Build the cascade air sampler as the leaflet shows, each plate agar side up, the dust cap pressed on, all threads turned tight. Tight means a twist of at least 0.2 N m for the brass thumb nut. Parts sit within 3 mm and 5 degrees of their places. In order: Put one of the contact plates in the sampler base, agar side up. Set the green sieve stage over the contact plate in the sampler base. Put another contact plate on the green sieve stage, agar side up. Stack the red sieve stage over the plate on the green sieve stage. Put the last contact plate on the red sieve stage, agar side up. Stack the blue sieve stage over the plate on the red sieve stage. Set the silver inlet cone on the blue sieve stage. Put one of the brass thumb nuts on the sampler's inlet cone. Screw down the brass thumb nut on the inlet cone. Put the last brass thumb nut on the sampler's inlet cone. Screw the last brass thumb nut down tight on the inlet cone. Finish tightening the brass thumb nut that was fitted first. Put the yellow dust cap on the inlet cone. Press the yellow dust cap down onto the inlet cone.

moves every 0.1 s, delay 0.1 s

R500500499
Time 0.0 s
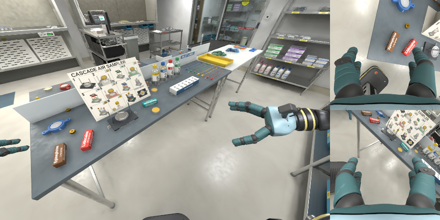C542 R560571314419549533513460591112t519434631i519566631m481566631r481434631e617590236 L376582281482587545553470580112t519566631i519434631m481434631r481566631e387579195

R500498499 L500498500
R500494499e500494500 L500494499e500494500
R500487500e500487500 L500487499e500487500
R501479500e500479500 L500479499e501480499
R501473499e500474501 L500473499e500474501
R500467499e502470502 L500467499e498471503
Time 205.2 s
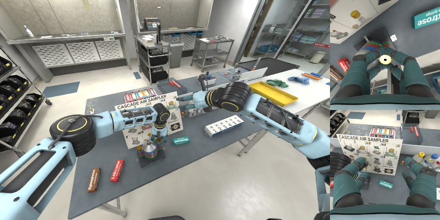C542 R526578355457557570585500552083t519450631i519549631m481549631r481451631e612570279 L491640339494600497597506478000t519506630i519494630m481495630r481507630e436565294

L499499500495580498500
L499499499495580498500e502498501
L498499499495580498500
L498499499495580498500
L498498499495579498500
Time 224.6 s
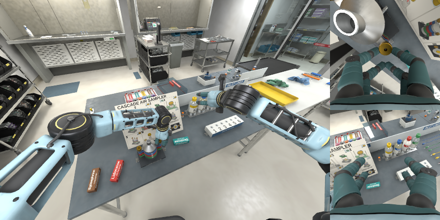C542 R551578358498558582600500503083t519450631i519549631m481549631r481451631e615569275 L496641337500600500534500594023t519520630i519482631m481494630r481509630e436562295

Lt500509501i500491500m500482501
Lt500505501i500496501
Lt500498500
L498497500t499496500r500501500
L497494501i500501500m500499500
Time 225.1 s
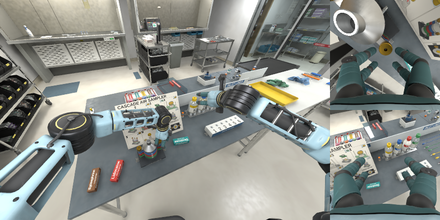C542 R551578358498558582600500503083t519450631i519549631m481549631r481451631e615569275 L496641337500600500534500594038t519528631i519474631m481475631r481526631e436562295

L496489501
L497487500m500501500
L498486499
L499488498r500499500
Lm500501500
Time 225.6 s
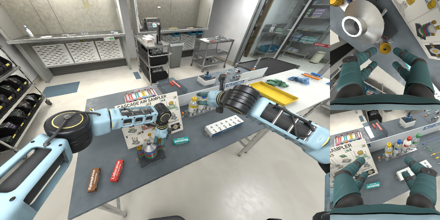C542 R551578358498558582600500503083t519450631i519549631m481549631r481451631e615569275 L495637337500600500534500594033t518525631i519475631m481474631r481526631e435561295

L499495499m500501500
L499498499
hold
hold
L498488498501496500500
L496477497501489500500
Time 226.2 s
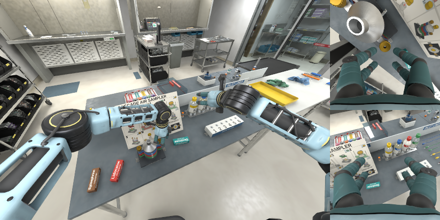C542 R551578358498558582600500503083t519450631i519549631m481549631r481451631e615569275 L496635337500600500534500594033t518525631i519475631m481475631r481525631e435560295

L491471496501473500500
L487472493500456499500e484483499
L483473492500442499500e481483498
L482474491499434499500e480482496
L480475491499430499500e480485496
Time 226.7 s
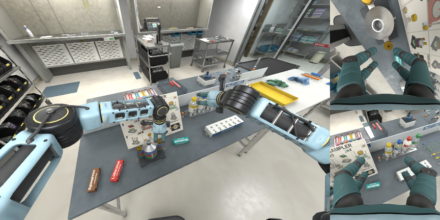C542 R551578358497558582600500503083t519450631i519549631m481549631r481451631e615569275 L492626336500600501493499600033t518525631i519475631m481475631r481525631e429554294

L479477491499429499500e480484495
L477480490499429500500
L474485489499429500500
L472490487500429500500
L470495486500428499500e472494489
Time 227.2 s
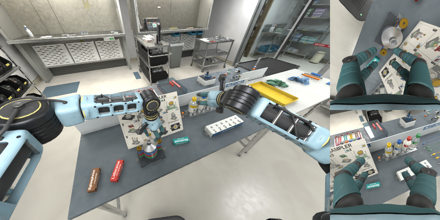C542 R551578358497558582600501503083t519450631i519549631m481549631r481451631e615569275 L484617332500600501413500549033t518525631i519475631m481475631r481525631e420548292

L469497486500428499500e473493488
L468499486499428499500e472493486
L468500486499429499500e474495486
L469501486499429499500e476496486
L472503487499429500500e479498487
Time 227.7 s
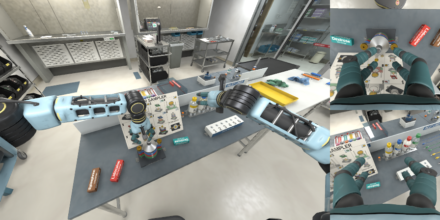C542 R551578358497558582600501503083t519450631i519549631m481549631r481451631e615569275 L472615327500600501413501451033t518525631i519475631m481475631r481525631e408545286

L475507489499429500500e483500489
L481513491499429500500e489503493
L487519494500429500500e493506496
L492526496500429500500e498510500
L496529498500429500500e501511502
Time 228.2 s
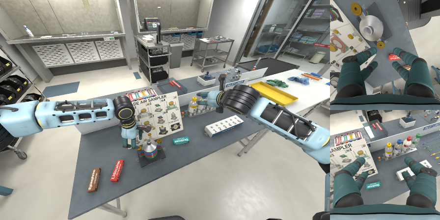C542 R551578358498558582600500503083t519450631i519549631m481549631r481451631e615569276 L462619323500600500495500400033t518525631i519475631m481475631r481525631e401545282

L498531498500429499500e504512504
L499532499500432499500
L500532498501442499500
L500531498501454500500
L500528498501471500500
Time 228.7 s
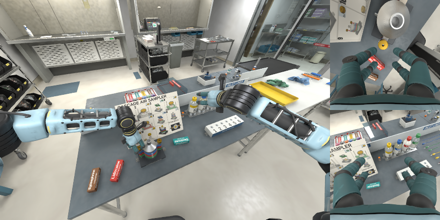C542 R551578358498558582600500503083t519450631i519549631m481549631r481451631e615569276 L461632323500600500580500440033t518525631i519475631m481475631r481525631e401550283

L500523499500485500500t500496500i500505500m500505500r500496500
L499515499
Lt500496500i500505500m500505500
Lt500496500i500505500m500505500r500496500
Lt500501500i500505500m500505500r500496500
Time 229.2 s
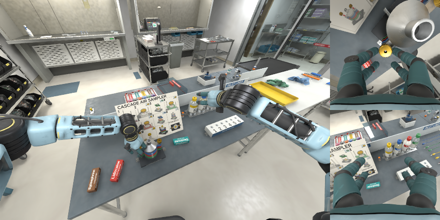C542 R551578358498558582600500503083t519450631i519549631m481549631r481451631e615569275 L461641323500600500593500462026t518521631i519479631m481479631r481522631e403554284

Li500501500m500505500
Lm500505500r500496500
L500500499m500505500r500496500
Lm500505500
Lm500505500r500496500
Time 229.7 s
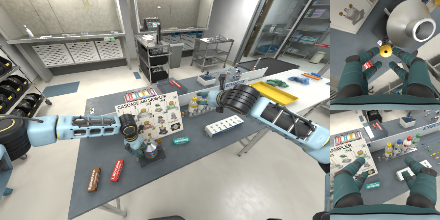C542 R551578358498558582600500503083t519450631i519549631m481549631r481451631e615569276 L461641323500600500592500462026t518523631i519481632m481486631r481517631e403554284

Lm500505500r500496500
Lm500505500
Lm500505500r500496500
Lm500504500r500496500
hold
